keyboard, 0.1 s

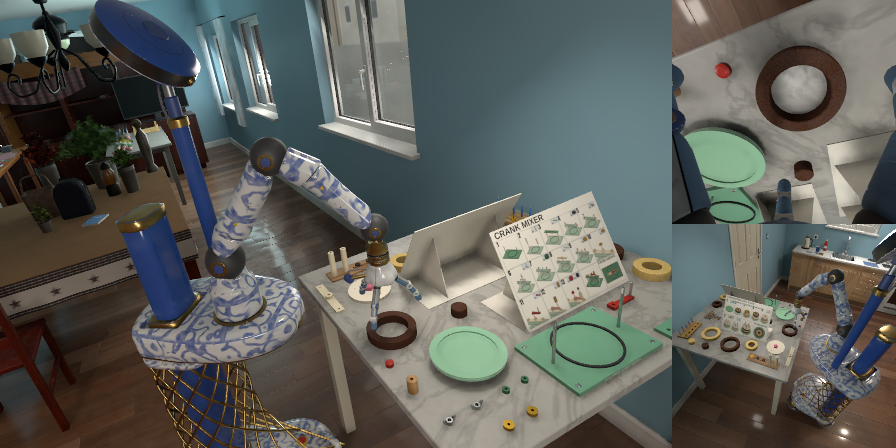R 22 752 1045, 0 100 0, 39 0 92, 142, tips 0 -99 136, 85 50 136, -85 50 136. Base. Camera 876, -7 41 91, 99 16 0

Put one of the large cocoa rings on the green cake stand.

> d3 f14 w7 e1 thumb 0 1 0
